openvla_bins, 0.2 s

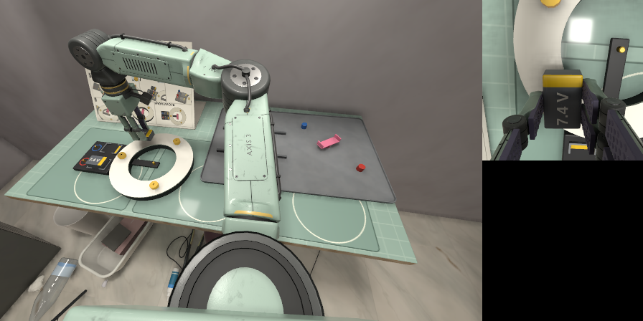R -332 -99 612, 1 62 78, -10 78 -62, 35. Base. Head 3 52. Camera 509, 0 -62 -79

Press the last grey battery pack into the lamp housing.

85 133 124 128 130 132 52 128 128 128 128 128
